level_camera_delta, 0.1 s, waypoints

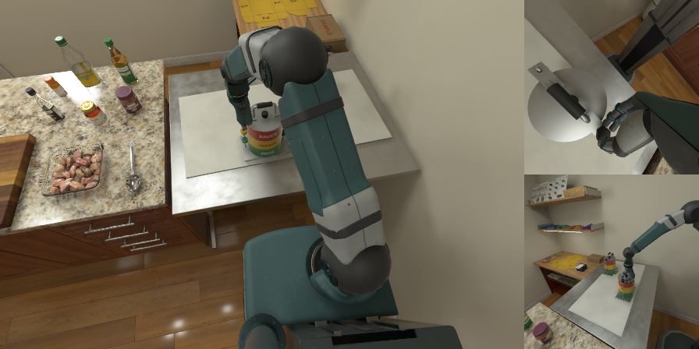R -71 693 610, -17 80 58, 22 60 -77, 19, tips 15 30 124, 24 63 126, 7 64 125. Base. Head -4 62. Camera 934, 0 88 47, 100 0 0

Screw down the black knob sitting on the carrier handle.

R496502502500530500493t500504500i499496500m500496500 B500500500 E504496
